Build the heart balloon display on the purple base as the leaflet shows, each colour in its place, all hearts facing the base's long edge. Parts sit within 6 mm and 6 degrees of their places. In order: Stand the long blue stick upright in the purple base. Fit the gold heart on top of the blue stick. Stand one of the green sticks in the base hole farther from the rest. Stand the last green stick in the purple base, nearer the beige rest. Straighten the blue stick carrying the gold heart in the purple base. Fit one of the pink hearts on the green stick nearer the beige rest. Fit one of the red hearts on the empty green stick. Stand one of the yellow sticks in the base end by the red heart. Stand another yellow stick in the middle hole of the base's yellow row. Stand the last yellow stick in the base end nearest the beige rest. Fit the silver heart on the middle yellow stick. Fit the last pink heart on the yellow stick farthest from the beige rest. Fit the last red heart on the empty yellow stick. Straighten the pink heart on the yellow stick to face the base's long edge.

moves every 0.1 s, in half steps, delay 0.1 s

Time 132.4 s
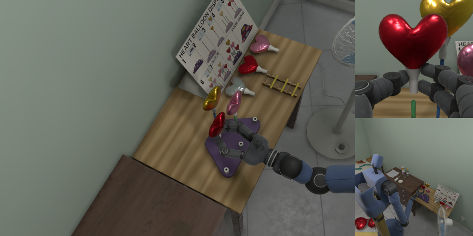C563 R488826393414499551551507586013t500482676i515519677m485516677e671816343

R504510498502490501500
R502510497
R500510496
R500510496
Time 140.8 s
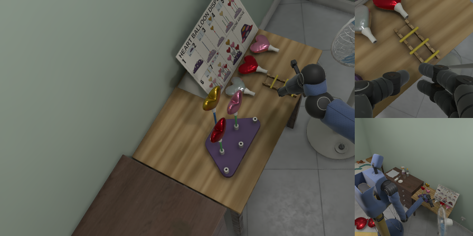C563 R559850448491595529597502524013t500481676i515517678m485516678e643820339

R516546595466514499500
R515548581469514498500
R513548545477510496500
R509544508489506496500
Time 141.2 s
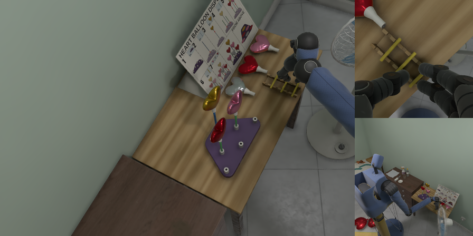C563 R562861466494600506599506514013t500481676i515517678m485516678e625815351

R505528491497504498500
R504508493
hold
hold
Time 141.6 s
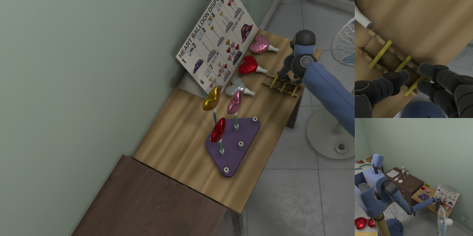C563 R563866466495600502599505512013t500481676i515517678m485516678e624815351

hold
hold
hold
R503496499
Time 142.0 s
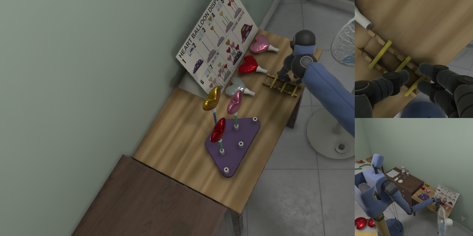C563 R563866466495600502599505512013t500481676i515517678m485516678e624815351

hold
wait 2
Rt500501500i500511499m500498500
R501496498i500511499
Ri500512500
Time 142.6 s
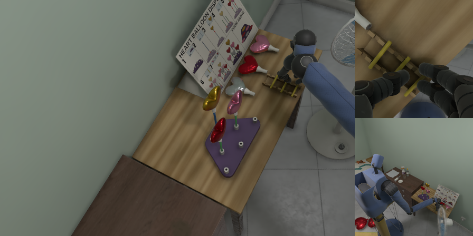C563 R563866466495600502599505512014t500482676i515521678m485516678e624815351

Ri500514501
Ri500512501
hold
hold
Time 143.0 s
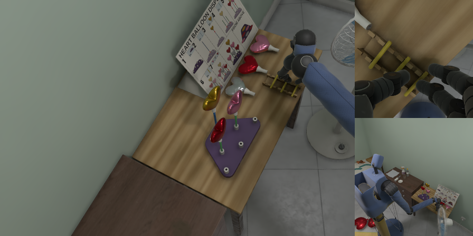C563 R563866466495600502599505512020t500482676i515536678m485514678e624815351

hold
hold
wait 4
R510510476
R520524458501500498500
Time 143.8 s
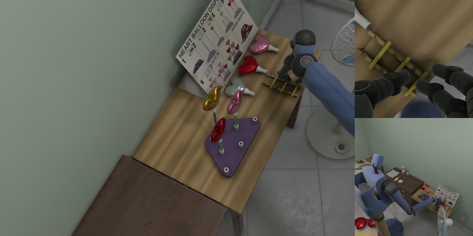C563 R563866465495600502599505512022t500482676i515538678m485514678e625815350

R516534465
R505530487
R498524496
R498514499
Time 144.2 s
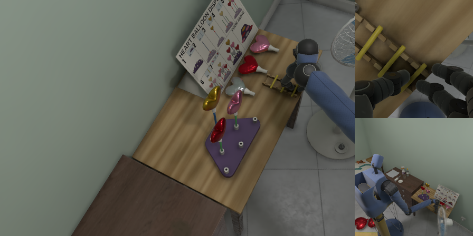C563 R565873461495600503599504512022t500482676i515538678m485514678e625817345

hold
hold
hold
hold
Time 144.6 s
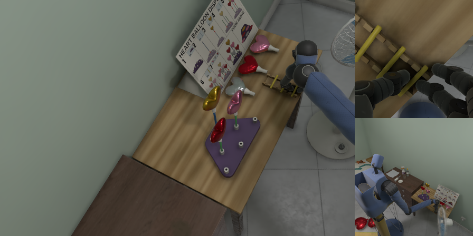C563 R565874461496600503599504512022t500482676i515538678m485514678e625817344

Rt500506501m500492498
hold
Rt500505500m500493498
Rt500503499m500495498
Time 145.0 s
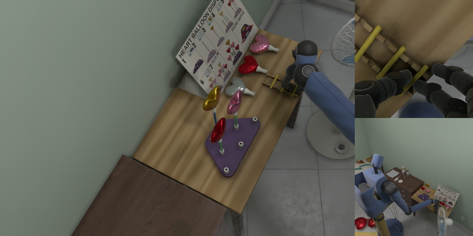C563 R565874461496600503599504512015t500486678i515538678m485509677e624817344

Rt500504498m500493497
Rt500506498m500490496
Rt500507497m500488494
Rm500487493
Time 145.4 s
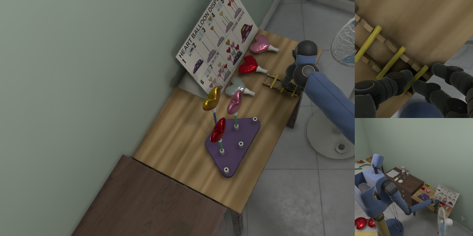C563 R565874461496600503599504512014t500487677i515538678m485508676e625817344

Rt500508496m500486492
Rt500509496m500485492
hold
hold
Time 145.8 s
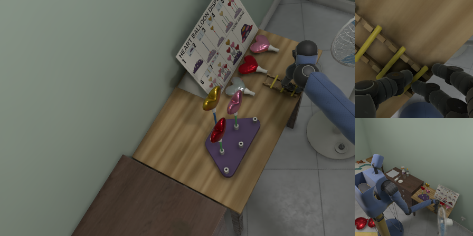C563 R565874461496600503599504512013t500487677i515538678m485507675e625817344

R500468496506494501500
R497440489515488502500
R485430470526484504500
R470438448530480504500
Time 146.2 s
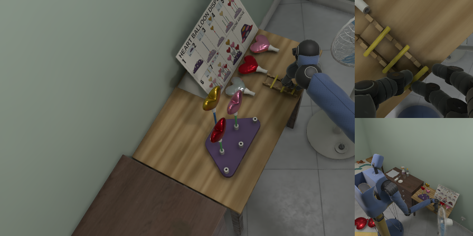C563 R564865459494599512598504519013t500487677i515538678m485507675e631819341

R455444430532478505500
R449446424534476506500
R446452422534476506500
R445456424534478506500
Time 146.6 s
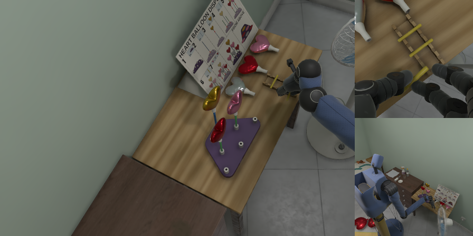C563 R554854444487593533593501536013t500487677i515538678m485507675e643823328

R444460425534478506500
R444462425534476506500
R441466426534476506500e530504453
R440470425533478508500e526504452
